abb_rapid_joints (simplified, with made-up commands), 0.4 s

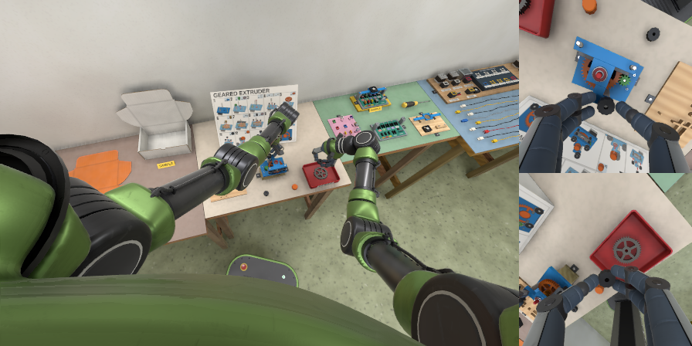R joints 4 21 68 52 -82 95, 621 -144 133, 5 20 -98, -23 -95 -21, 16, tips 0 -17 145, 12 16 147, -12 16 147. L joints -18 41 36 -19 -110 -30, 610 85 117, 2 -2 -100, -69 72 -3, 28, tips 0 23 145, 12 -22 147, -12 -22 147. Torso joints 826. Base. Head 13 63. Camera 97 13 961, 44 10 -89, 22 -98 0
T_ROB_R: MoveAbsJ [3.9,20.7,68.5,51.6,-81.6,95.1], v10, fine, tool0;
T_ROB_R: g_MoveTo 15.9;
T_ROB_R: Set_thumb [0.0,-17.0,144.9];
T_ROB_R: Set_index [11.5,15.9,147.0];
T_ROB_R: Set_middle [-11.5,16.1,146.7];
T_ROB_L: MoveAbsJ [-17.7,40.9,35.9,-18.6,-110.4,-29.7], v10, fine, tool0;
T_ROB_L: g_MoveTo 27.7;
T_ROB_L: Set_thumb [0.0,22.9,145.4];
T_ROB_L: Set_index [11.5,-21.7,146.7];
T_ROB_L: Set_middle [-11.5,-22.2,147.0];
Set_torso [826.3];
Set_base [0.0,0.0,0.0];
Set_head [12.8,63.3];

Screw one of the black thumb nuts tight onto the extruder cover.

T_ROB_R: MoveAbsJ [3.9,20.7,68.6,51.6,-81.6,95.1], v10, fine, tool0;
T_ROB_R: g_MoveTo 1.5;
T_ROB_R: Set_thumb [0.0,-10.2,143.1];
T_ROB_R: Set_index [11.5,10.7,144.7];
T_ROB_R: Set_middle [-11.5,8.4,143.9];
T_ROB_L: MoveAbsJ [-11.5,42.8,32.3,15.6,-110.8,24.4], v400, fine, tool0;
T_ROB_L: g_MoveTo 28.0;
T_ROB_L: Set_thumb [0.0,22.5,145.3];
T_ROB_L: Set_index [11.5,-21.3,146.8];
T_ROB_L: Set_middle [-11.5,-22.1,147.0];
Set_base [-0.1,0.0,0.0];
